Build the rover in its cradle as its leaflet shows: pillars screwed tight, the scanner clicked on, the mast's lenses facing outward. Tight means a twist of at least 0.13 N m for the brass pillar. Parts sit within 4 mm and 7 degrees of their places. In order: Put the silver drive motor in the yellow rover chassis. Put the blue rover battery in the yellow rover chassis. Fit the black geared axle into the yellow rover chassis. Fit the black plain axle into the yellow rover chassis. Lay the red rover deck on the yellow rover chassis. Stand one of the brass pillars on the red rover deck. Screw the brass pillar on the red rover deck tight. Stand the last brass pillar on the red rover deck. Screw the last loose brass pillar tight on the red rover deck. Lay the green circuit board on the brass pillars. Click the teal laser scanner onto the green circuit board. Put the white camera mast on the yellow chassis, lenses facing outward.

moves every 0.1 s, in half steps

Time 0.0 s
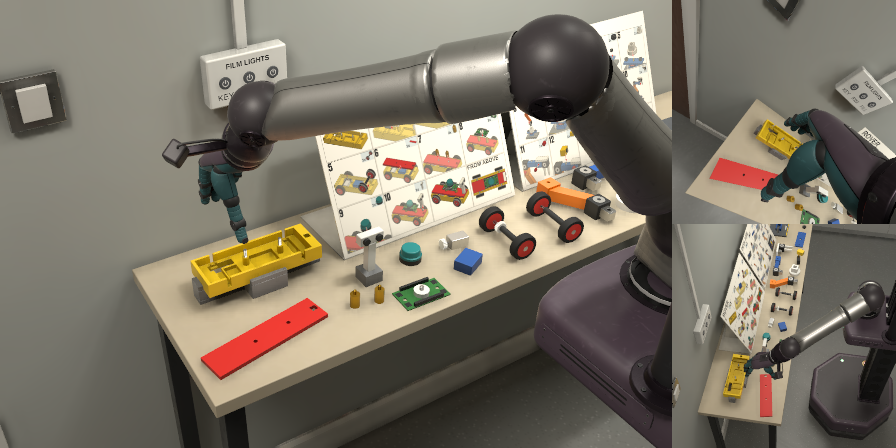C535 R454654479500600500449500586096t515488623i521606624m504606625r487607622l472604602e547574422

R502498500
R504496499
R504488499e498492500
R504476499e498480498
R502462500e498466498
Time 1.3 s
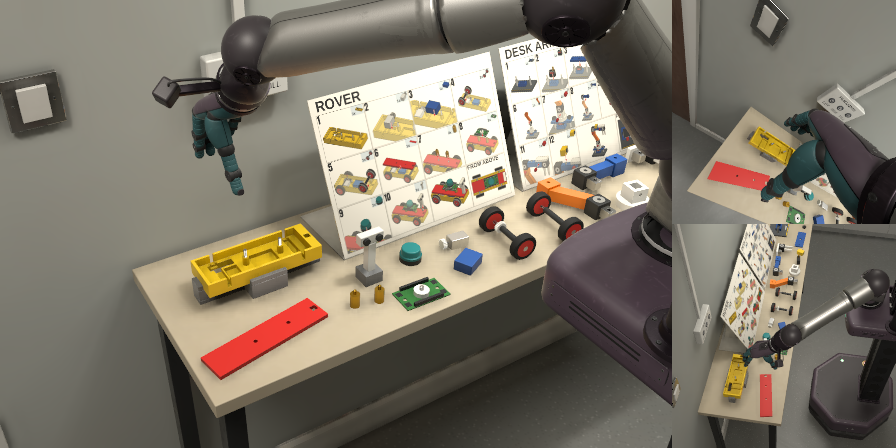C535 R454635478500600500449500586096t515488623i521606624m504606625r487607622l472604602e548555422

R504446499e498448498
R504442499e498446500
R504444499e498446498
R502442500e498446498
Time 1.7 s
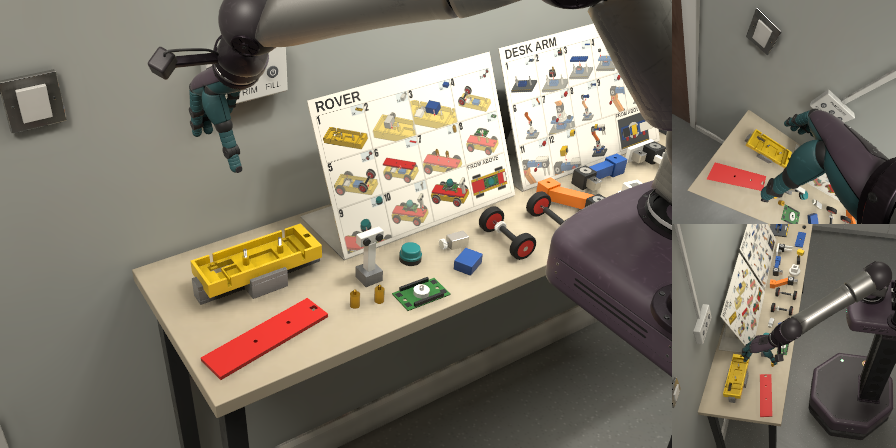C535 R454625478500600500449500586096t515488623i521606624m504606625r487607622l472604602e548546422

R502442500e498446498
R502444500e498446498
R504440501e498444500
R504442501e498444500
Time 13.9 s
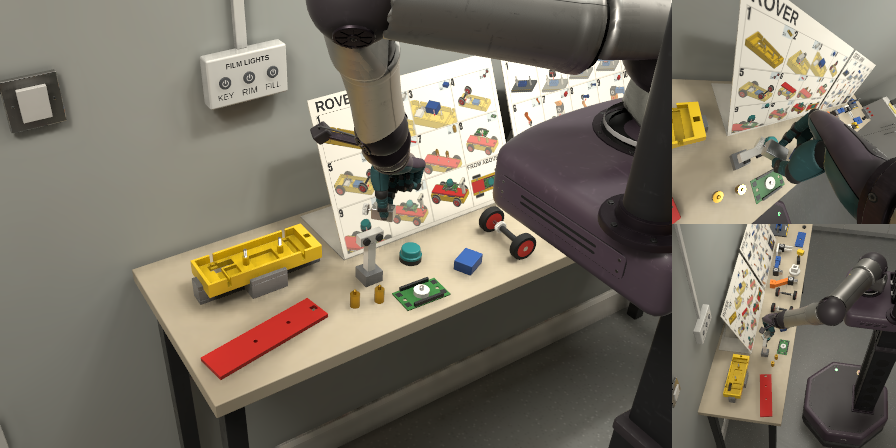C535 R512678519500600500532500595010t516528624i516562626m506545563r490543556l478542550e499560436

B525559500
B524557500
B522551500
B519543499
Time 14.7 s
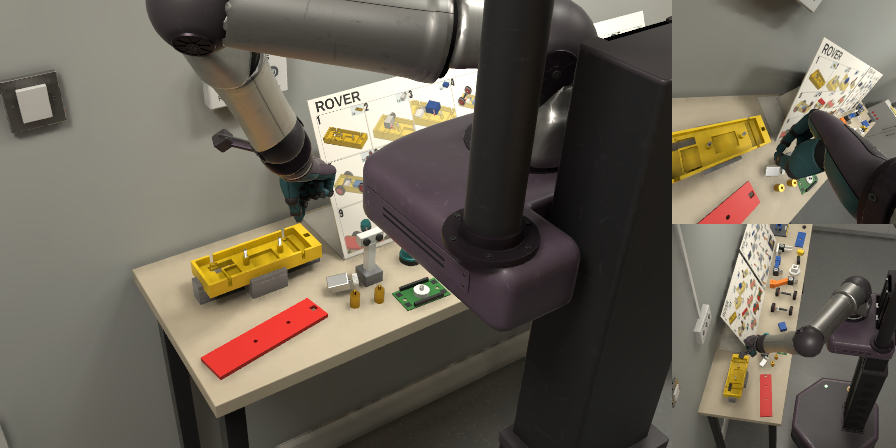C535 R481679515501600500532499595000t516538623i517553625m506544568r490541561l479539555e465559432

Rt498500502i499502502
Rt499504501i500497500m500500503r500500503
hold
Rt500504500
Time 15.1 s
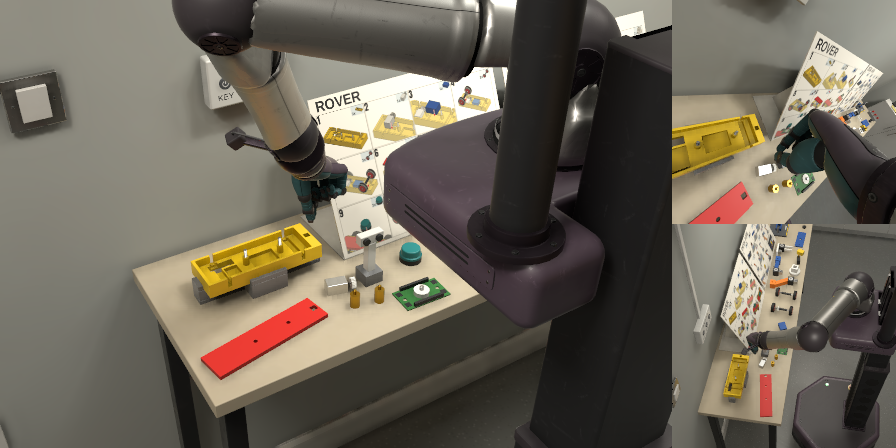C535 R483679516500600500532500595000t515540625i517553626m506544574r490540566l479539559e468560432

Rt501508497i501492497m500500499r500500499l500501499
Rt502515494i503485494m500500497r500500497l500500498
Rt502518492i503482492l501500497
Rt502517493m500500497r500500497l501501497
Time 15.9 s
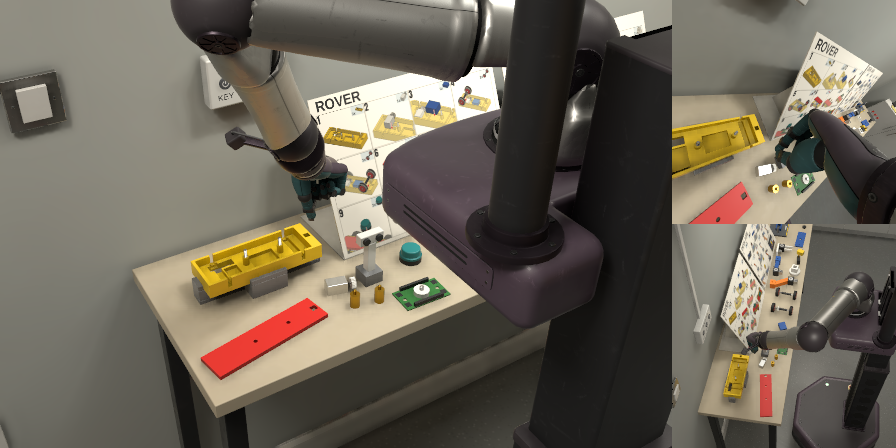C535 R484678516500600500532500595000t515543624i519551625m506544568r490540560l479540554e468560432

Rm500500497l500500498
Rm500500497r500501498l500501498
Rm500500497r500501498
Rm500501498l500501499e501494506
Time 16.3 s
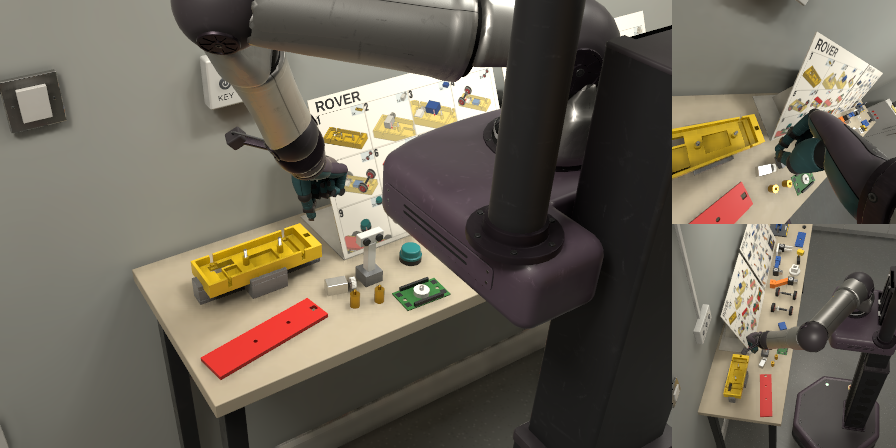C535 R484678516500600500532500595000t515543624i519551625m506544564r490541557l479541552e468560432

Rr499501499l500501499
Rm500501499e500490514
hold
R504502499499496496500t502511496i500487495m500500501r500500501l500500501
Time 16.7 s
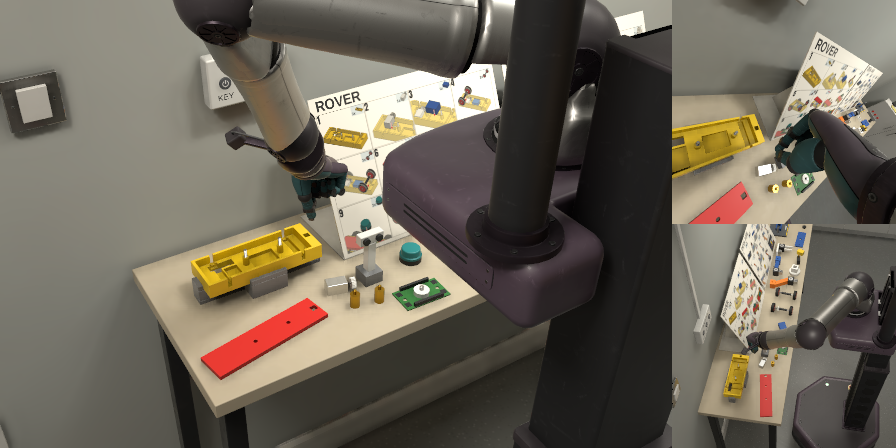C535 R484678516500600500532500595000t515542624i519551625m506545563r490542557l478542551e468558434

R506510499496492489500t501496499i498501499m500499505r500500502l501498503
R508520497494484477500t500482501i497518501m500499509r500500505l501497505e496524501
R509532494492476465500t500480500i497523500m500501507r500499505l500499504e495538493
R511542494492468457500i497519500m500500506r500499503l500499503e493556485
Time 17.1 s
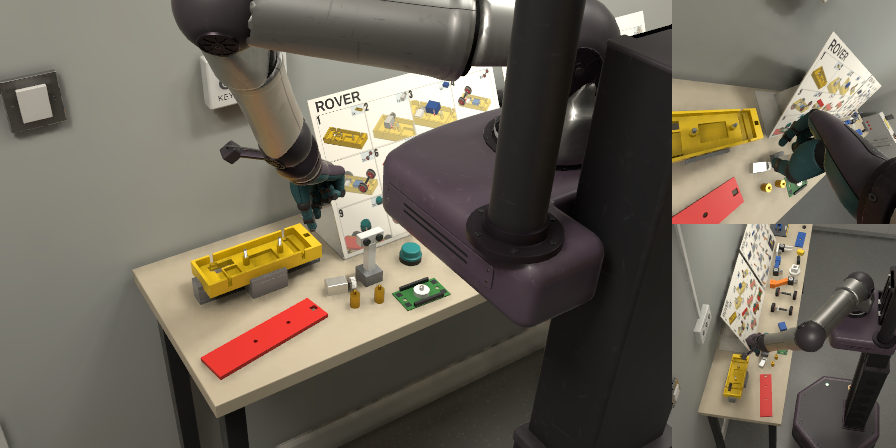C535 R485681515510599498525500597010t515529624i517564626m506544571r490541561l479539556e467561434

R513548492491464449500t500492500m500500502r500500502e494574475
R513550492494460444500m500500502r500500502l501500502
R514554489496460442500m500500501r500500502
R514556487500460443500r500500502l501500502
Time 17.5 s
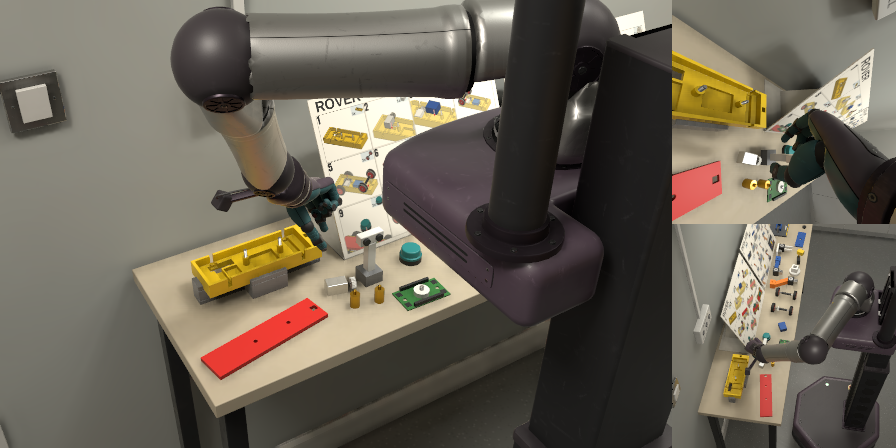C535 R488690514543590500501500600022t515521624i515573625m506544574r490541564l479539558e466574429

R516556487502460443500m500499501r500500502l500500502
R516554487505462446500
R514548489508466452500
R512540490508472462500
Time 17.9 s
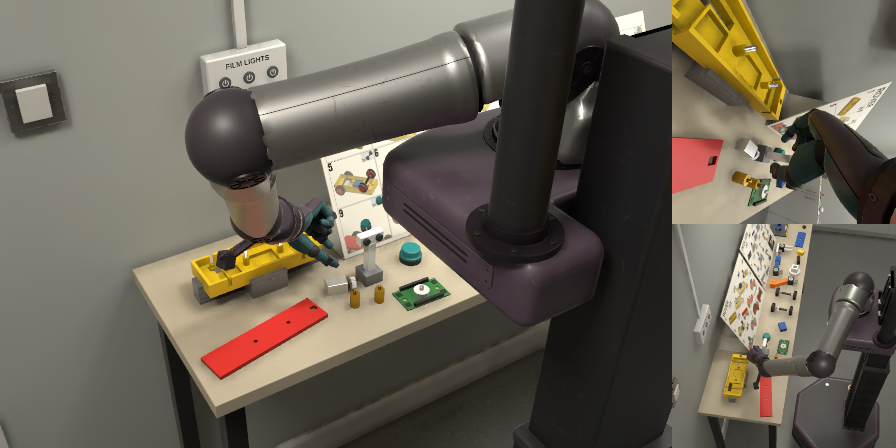C535 R491697513565576511483500599022t515521624i515573625m506543574r490541566l478539560e469591420

R511530492507478470500
hold
R506508497
R504502499502498498500
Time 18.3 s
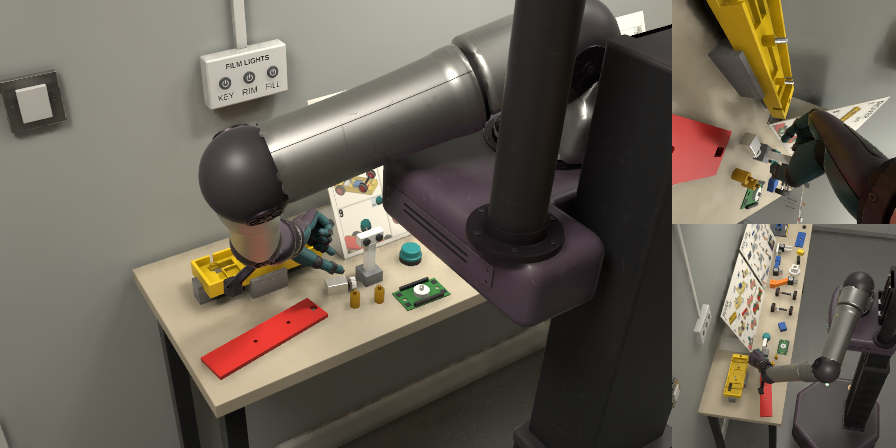C535 R492701512573566520474500596022t515521624i515573625m506543574r490541566l478539560e472600416

hold
hold
hold
hold
Re489484518
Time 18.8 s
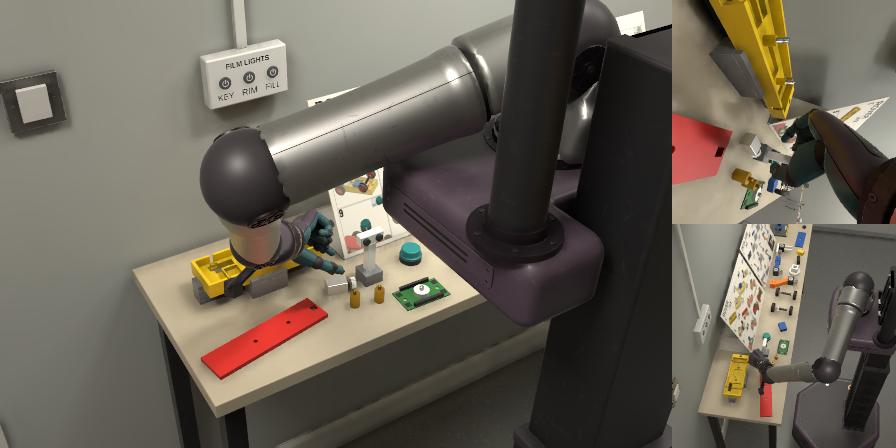C535 R492701512573566520473500596022t515521624i515573625m506543574r490541566l478539560e473600416

Re481466532
Re476460549
Re477456555
Re480460558
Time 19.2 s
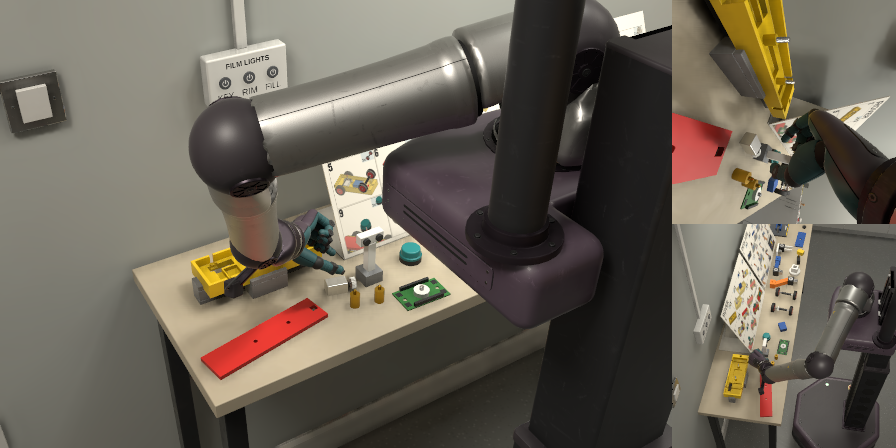C535 R492701512573566520473500596022t515521624i515573625m506543574r490541566l478539560e470595422

Re482458560
Re485462564
Re487460565
R502500500e490460569
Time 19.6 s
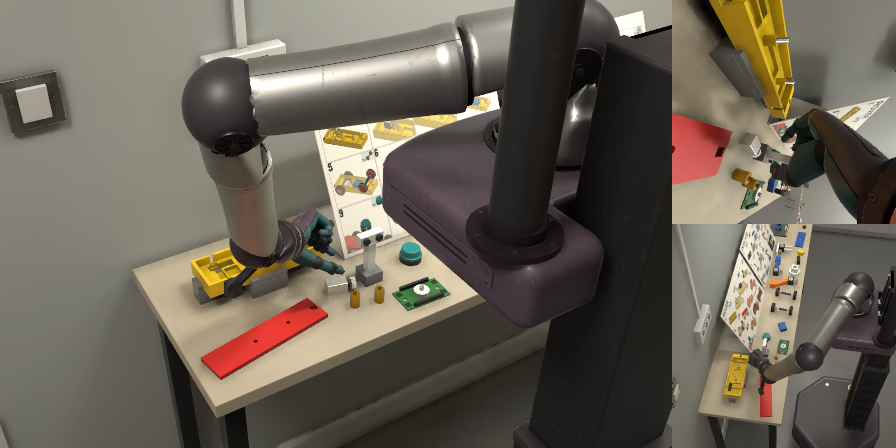C535 R492701512573566520473500596022t515521624i515573625m506543574r490541566l478539560e467588432

R502510500e494482560
R500524500e499506541
R502540498
R502550498
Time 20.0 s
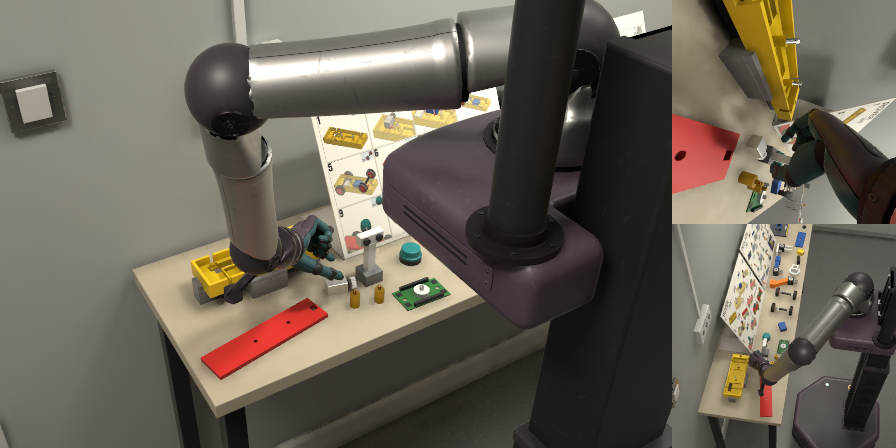C535 R492705512573566520473500596022t515521624i515573625m506543574r490541566l478539560e467587440

R502552498500498500500
R502550500
R502540500
R502530500
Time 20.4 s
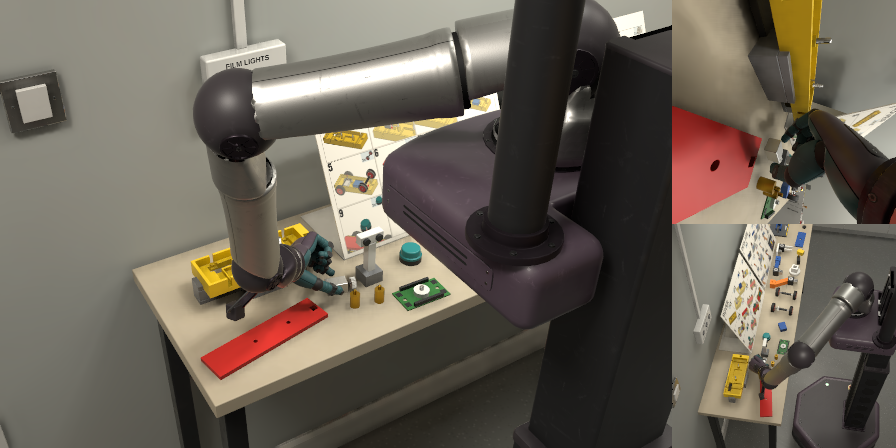C535 R492712512573566521473500596022t515521624i515573625m506543574r490541566l478539560e468595441

R502518500
R502508500500500500500
hold
hold
R504500499t500505500i500496500
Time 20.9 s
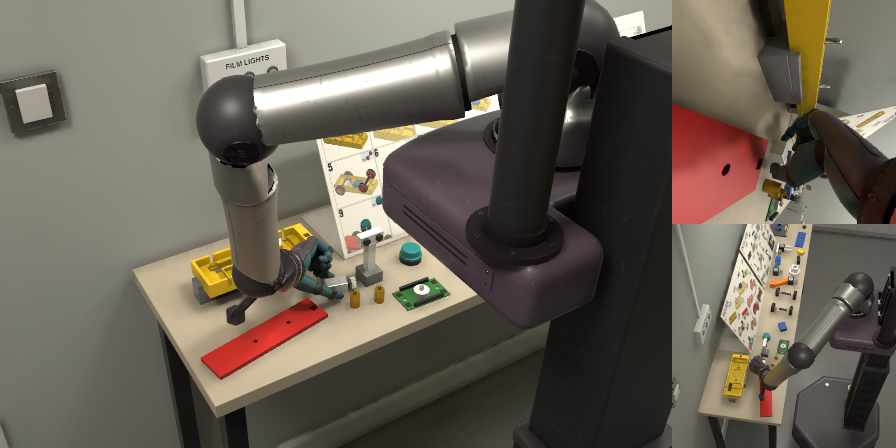C535 R492715512573565521473500596022t515521624i515573625m506543574r490541566l478539560e468597441

hold
Rt500505500i500495500
Rt500504500i500495500
Rt500504500i500495500
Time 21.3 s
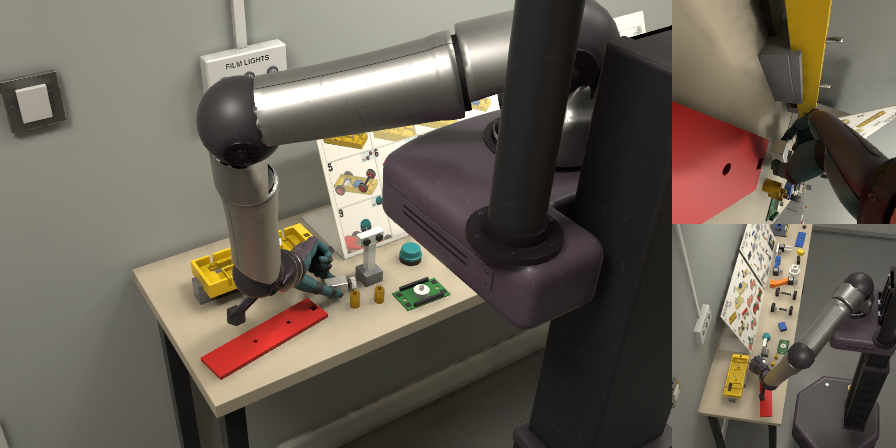C535 R492715512573565521473500596014t515526624i515568625m506543574r490541566l478539560e468597441

Rt500504500i500495500
Rt500504500i500495500
Rt500502499i500498499
Rt500508498i501492498m500500498r500500499l500500499
Rt501514495i502486495m500500497r500500497l501500497
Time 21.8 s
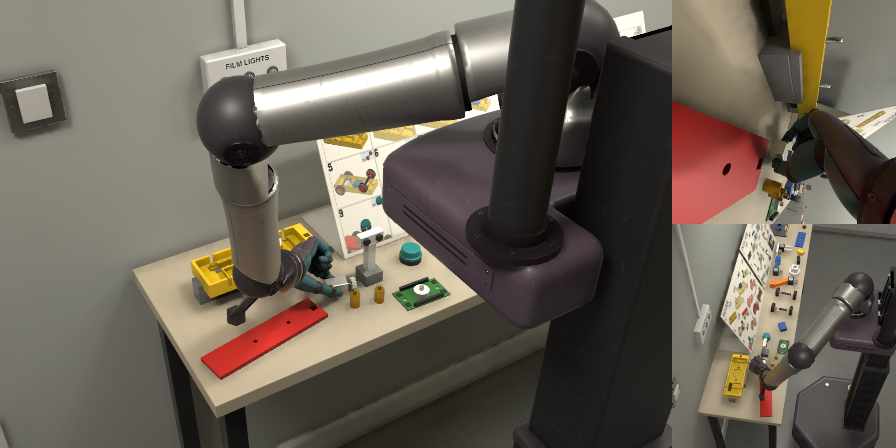C535 R492715512573565521473500596010t515529624i515565625m506543574r490541565l478539560e468597441

Rt502517495i503484495m500500497
Ri503484495m500500497r500500497l501501497
Rm500500497r500500497l501501497
Rt501516495i502484495m500500497
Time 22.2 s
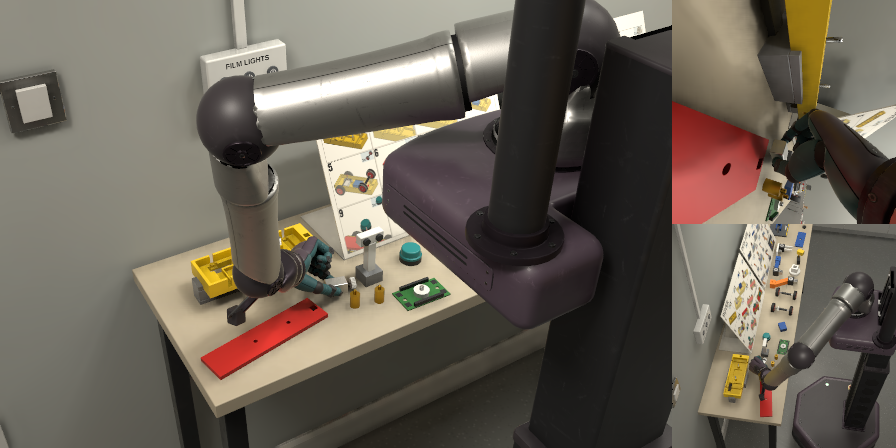C535 R492715512573565521473500596008t515530624i516564625m507543570r490541562l479540556e468597441

Rm500500497r500500497l500500498
hold
Rm500500497r500501497l500500498
R502494498499500504500
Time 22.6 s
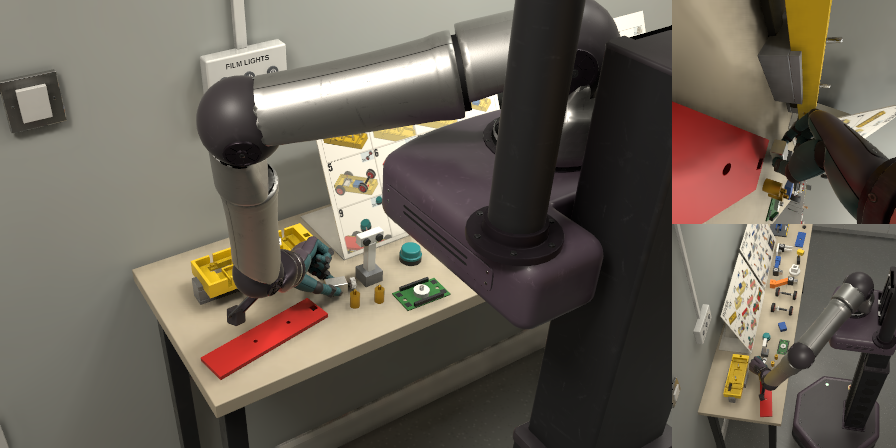C535 R492715512573565521473500596008t515530624i515564625m507544567r490541559l479540553e468597441

R504486497496500511500m500500497r500501498l500501498
R506472497492500524500
R510458496488500537500
R511446492486502549500m500501499r500501499l500501499
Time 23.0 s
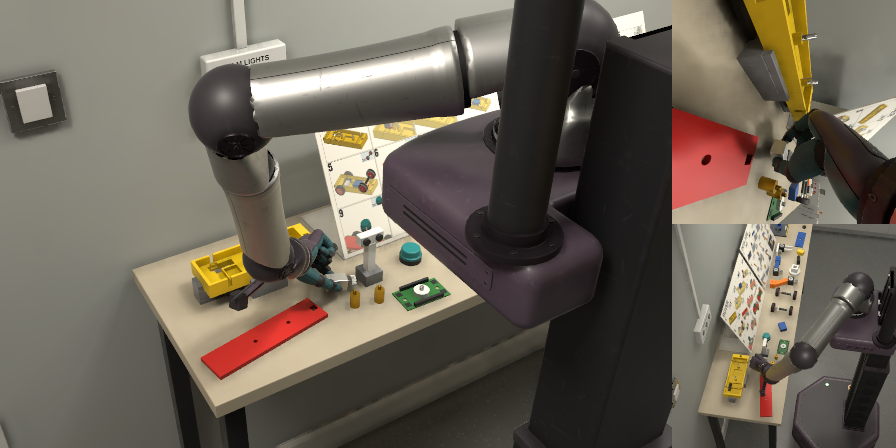C535 R492711512563576518472500596008t515530624i515564625m507544564r490542557l478541552e467592438

R512438488484506558500
R511436484482514562500
R508442478484524562500
R506450475488536561500
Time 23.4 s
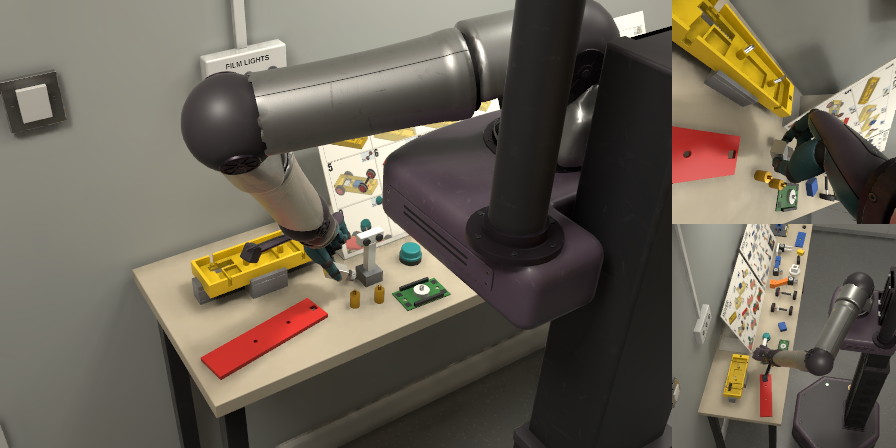C535 R492702508535593507480500598009t515530624i515564625m507545563r490543556l478542551e468588422

R501462469492548558500
R498470466497558555500
R497476460501562553500
R498482456505562550500
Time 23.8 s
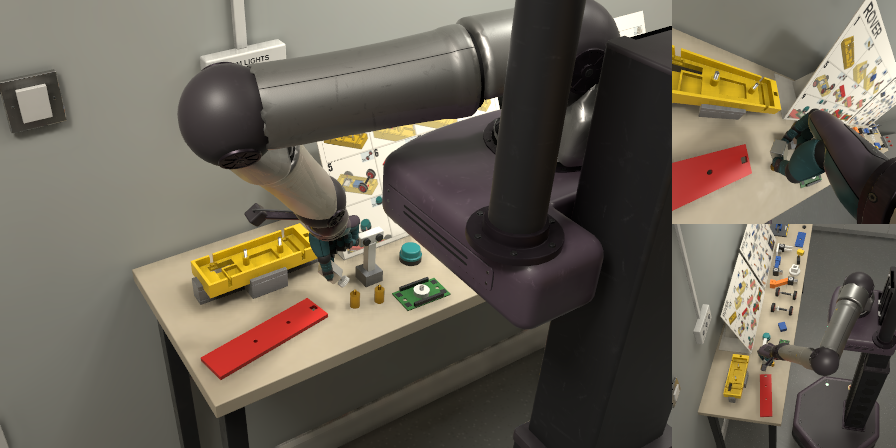C535 R491698503506600499512500599009t515530624i515564625m507545563r490543556l478542551e469584418

R500486451509558551500
R501494445512552555500
R500502441516542558500
R499508437520532559500e591582348
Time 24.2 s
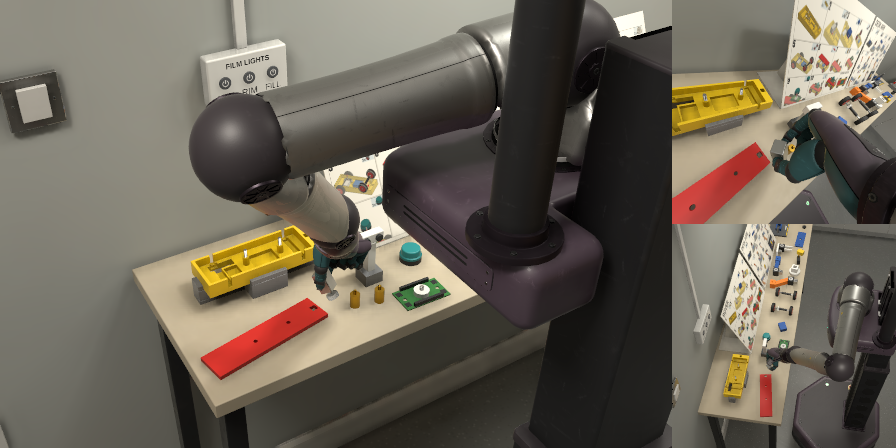C535 R489697494476597509539501592009t515530624i515564625m507545563r490543556l478542551e473585405

R498512440524522559500e619598343
R500510451520514547500e612584375
Re578554423
R502502489506504513500
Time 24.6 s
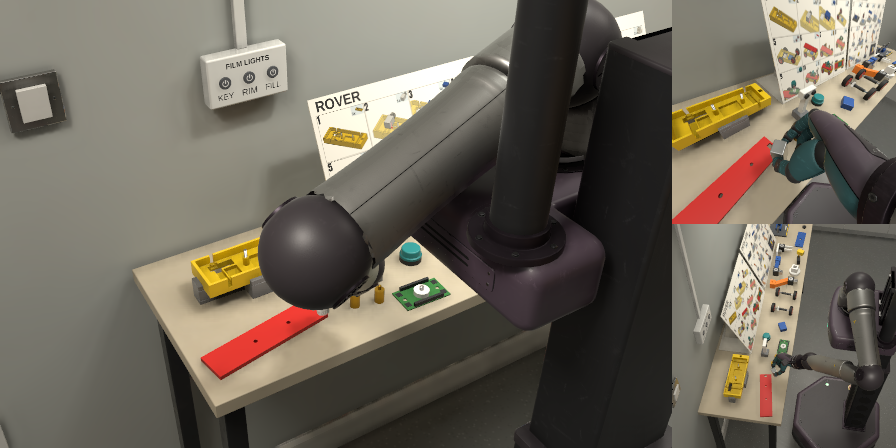C535 R487698487455587522546501589009t515530624i515564625m507545563r490543556l478542551e490599383

hold
hold
R500500500
Re493496507
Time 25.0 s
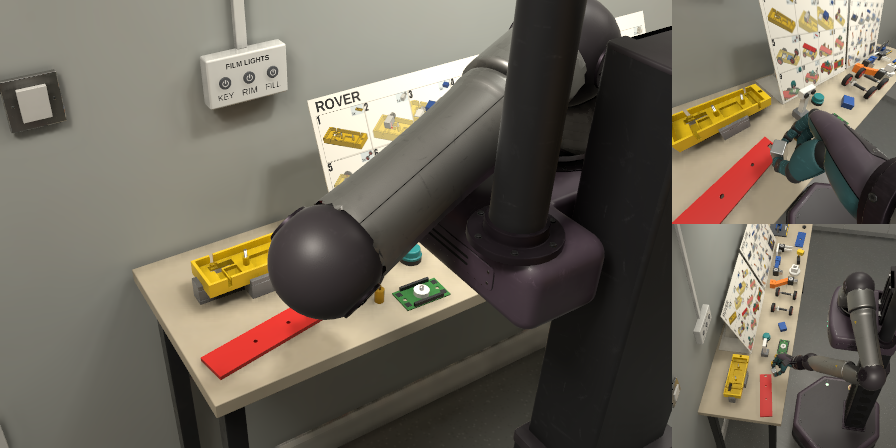C535 R487698487455586523546501589009t515530624i515564625m507545563r490543556l478542551e492600382

Re486488511
Re479484518
Re475480521
Re472478523
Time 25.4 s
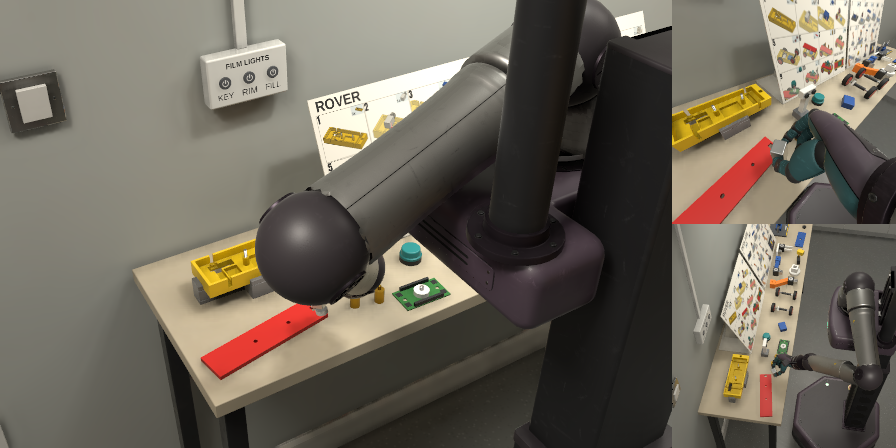C535 R487698487455586523546501589009t515530624i515564625m507545563r490543556l478542551e489598384

Re468474528
Re465474534
Re464472539
Re460468548
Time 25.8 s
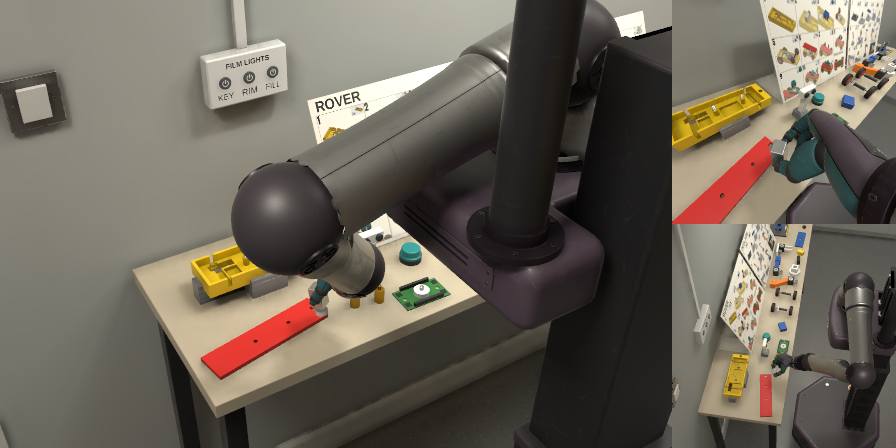C535 R487698487455586523546501589009t515530624i515564625m507545563r490543556l478542551e484594389

Re457464554
Re454462563
Re454462573
Re452458584
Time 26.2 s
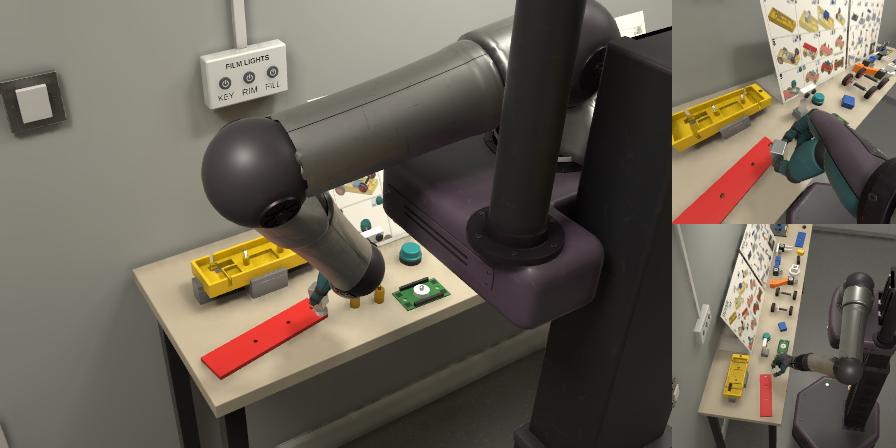C535 R487698487455586523546501589009t515530624i515564625m507545563r490543556l478542551e477588399

Re452456598
Re454456610
R502498502e460460619
Re467466624
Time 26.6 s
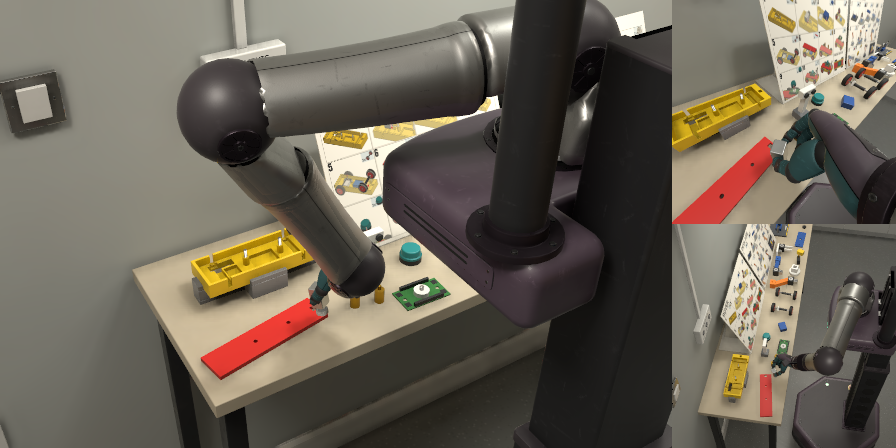C535 R487698487455586523546501589009t515530624i515564625m507545563r490543556l478542551e469581415

Re474468628
Re481472633
R504502497501494506500e490496607
R507510495504488511500
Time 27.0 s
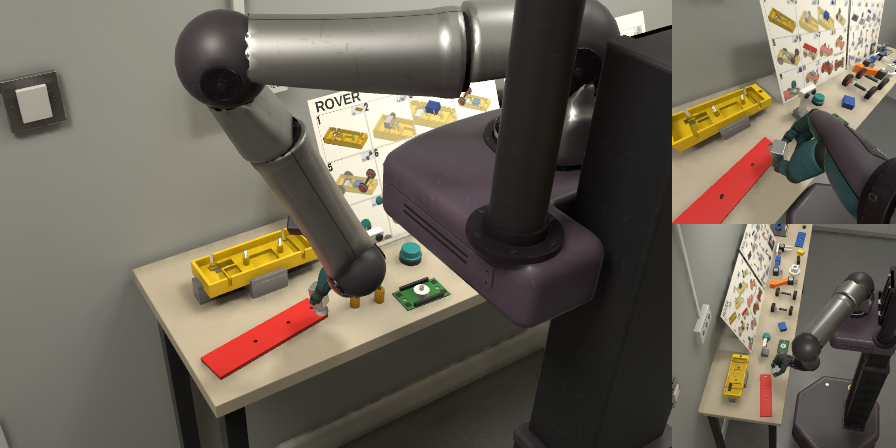C535 R487699487454586523545501589009t515530624i515564625m507545563r490543556l478542551e466577435

R512518490507480517500
R516522487508476521500
R516528487506474523500t503516496m500501499
R514532489504476522500
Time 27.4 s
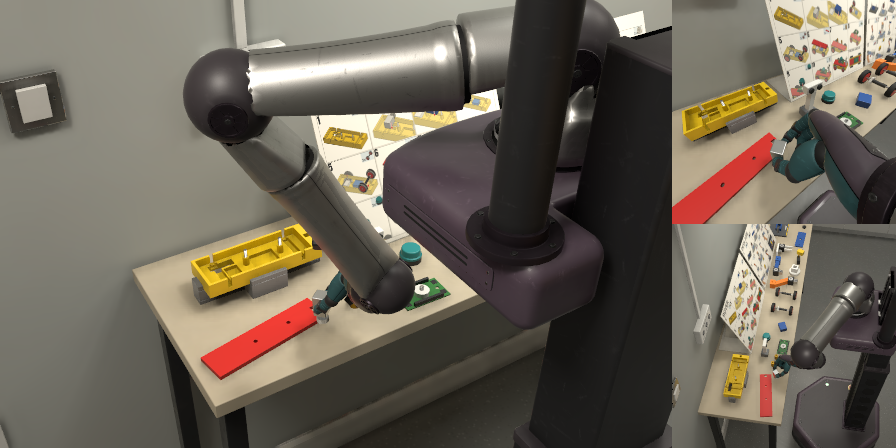C535 R489702485442579519533501594009t515530624i515564625m507545563r490543556l478542551e467587437

R511532492503482518500
R507528495
R506520497
hold
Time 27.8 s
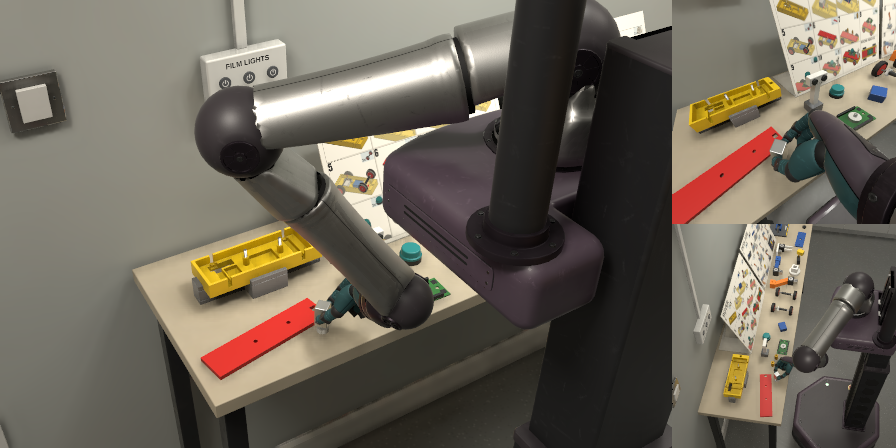C535 R489706484437576516527502596009t516530624i515564625m507545562r490543556l478542551e469598436

R502504500
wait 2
Rt501516495
Re499498520
Re497494543
